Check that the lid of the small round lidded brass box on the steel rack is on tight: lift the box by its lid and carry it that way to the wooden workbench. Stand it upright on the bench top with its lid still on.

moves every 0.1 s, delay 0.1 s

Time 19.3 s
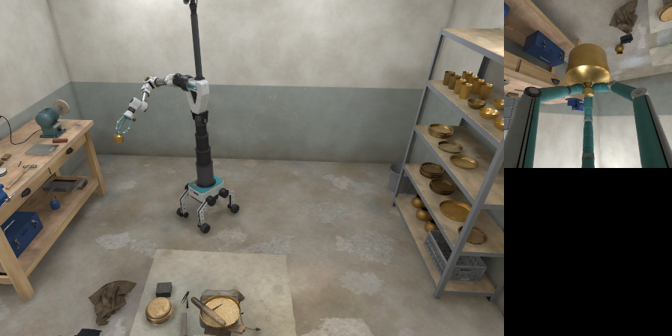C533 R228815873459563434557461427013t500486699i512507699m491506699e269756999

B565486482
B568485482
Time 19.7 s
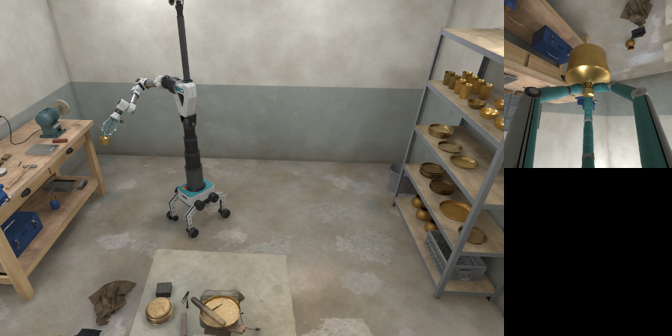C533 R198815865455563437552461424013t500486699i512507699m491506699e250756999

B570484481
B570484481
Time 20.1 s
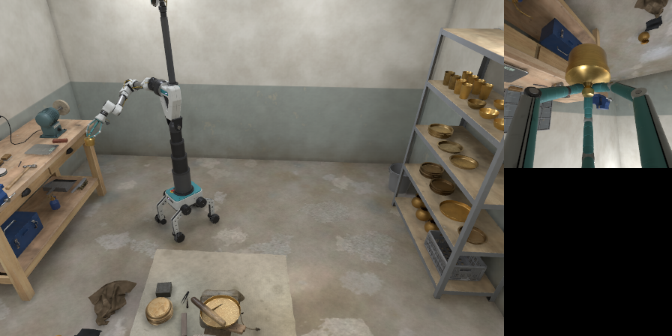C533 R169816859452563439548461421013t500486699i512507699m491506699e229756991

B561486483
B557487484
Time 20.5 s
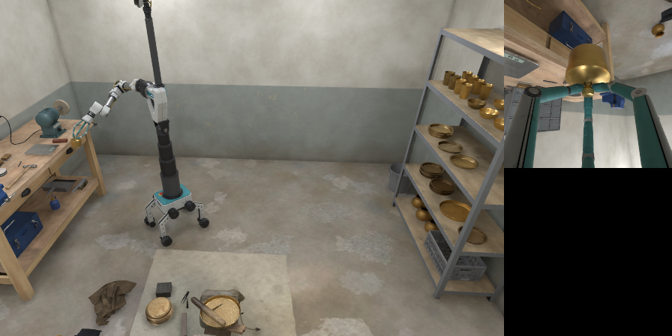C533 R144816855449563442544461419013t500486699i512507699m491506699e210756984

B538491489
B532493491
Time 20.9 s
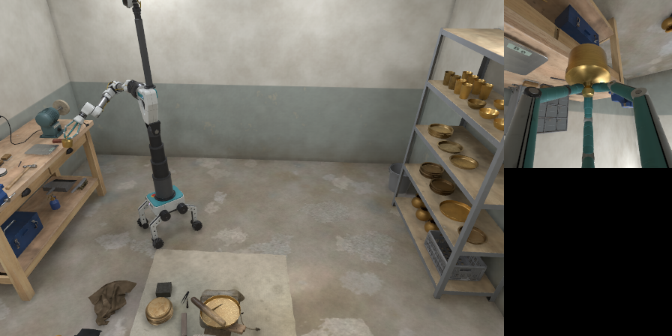C533 R129816853447563443542461418013t500486699i512507699m491506699e197756979

B507499498
hold
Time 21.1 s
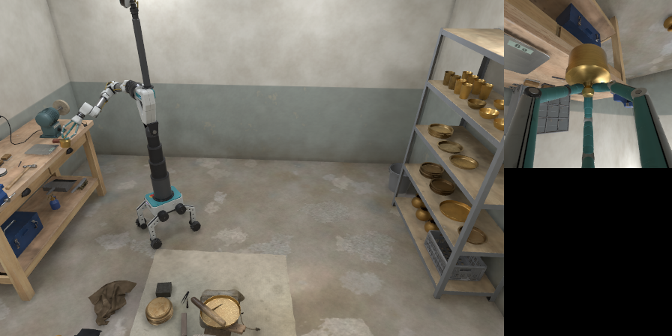C533 R126816853447563444541461418013t500486699i512507699m491506699e194756978

B501501500
B502500499
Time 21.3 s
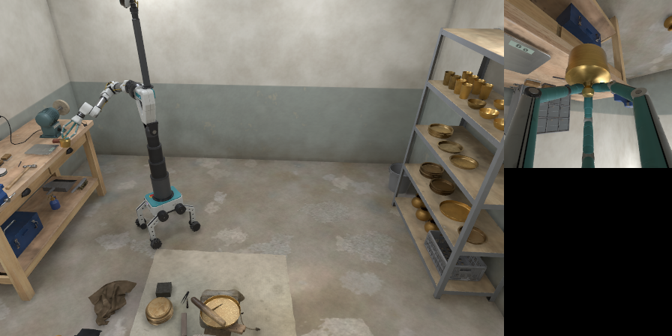C533 R126815853447563443541461418013t500486699i512507699m491506699e194756978

B503500499
B504499499
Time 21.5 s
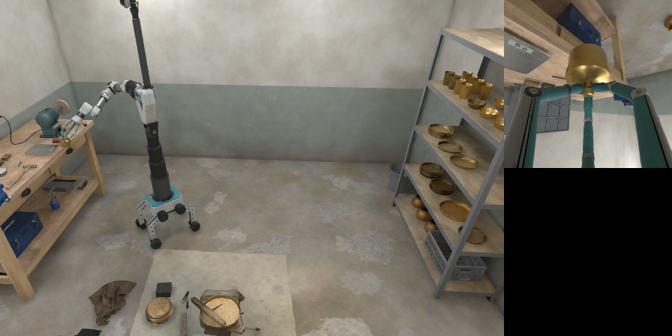C533 R126815852447563444541461418013t500486699i512507699m491506699e194757978

B505499499
B506499498
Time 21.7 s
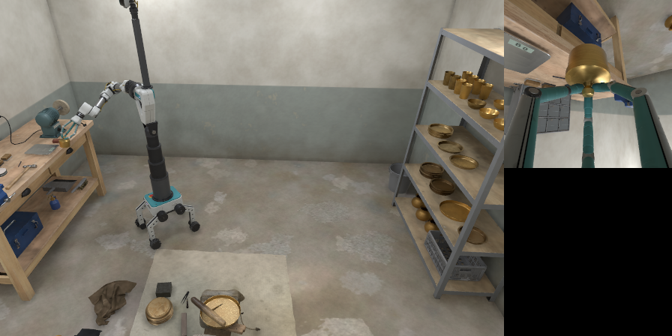C533 R125815852447563444541461417013t500486699i512507699m491506699e193757977

B507499498
B508498498
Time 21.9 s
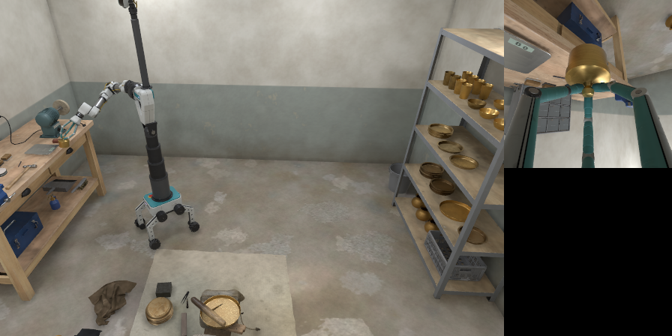C533 R124815852446563444541461417013t500486699i512507699m491506699e192757977

B508497498
B509497497
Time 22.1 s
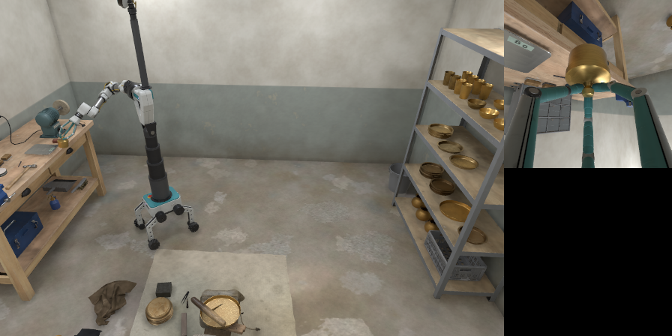C533 R122815851446563444540461417013t500486699i512507699m491506699e191756977

B510497497
B510497497
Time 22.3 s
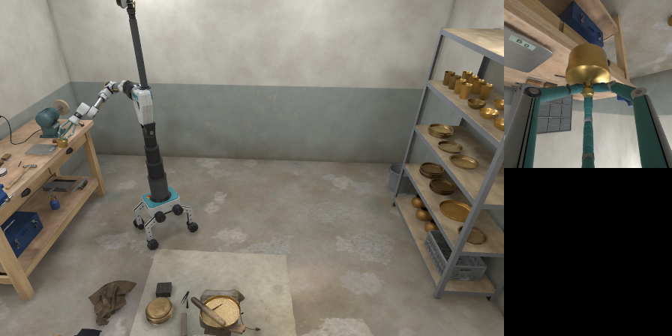C533 R120815852446563444540461417013t500486699i512507699m491506699e190756977

B510498497
Rt501512496i485485493 B510498497
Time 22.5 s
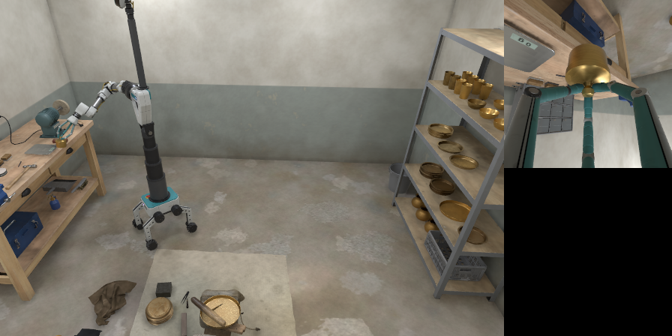C533 R118816852446563445540461417013t500486699i512507699m491506699e188756977

B511498497
B511498497
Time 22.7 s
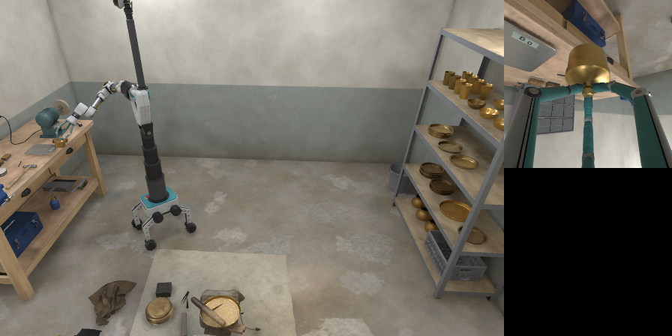C533 R116816852445563445539461417013t500486699i513507699m492506699e186756976

B511498497
B510498498
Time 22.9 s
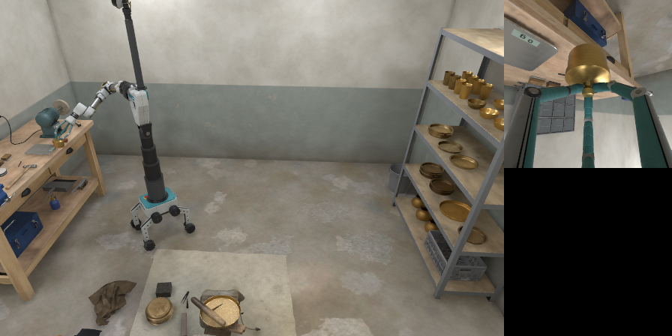C533 R113816851445563445539461416013t500486699i513506699m492506699e185756975

B510498498
B510498497
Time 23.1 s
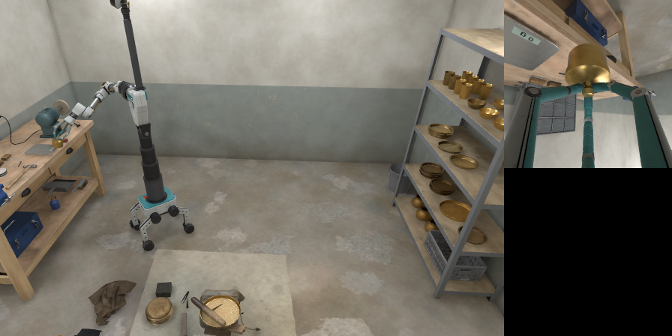C533 R111816851445563445539461416013t500486699i513506699m492506699e183756975

B509498497
B509498498
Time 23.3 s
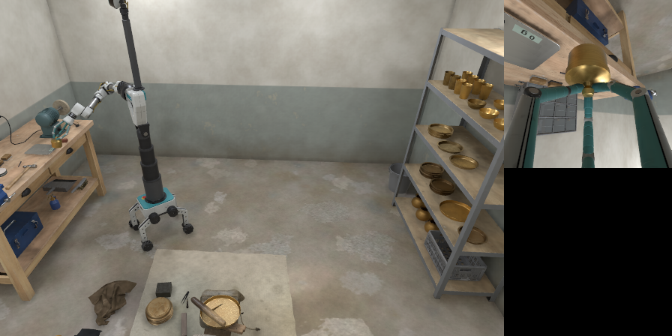C533 R110815851445563445538461416013t500486699i513506699m492506699e181756974

B508498498
B507498498
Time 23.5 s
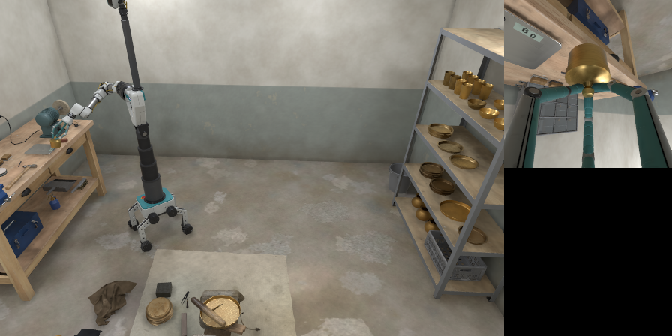C533 R107815851445563446538461416013t500486699i513506699m492506699e180756974

B506499498
B506499498
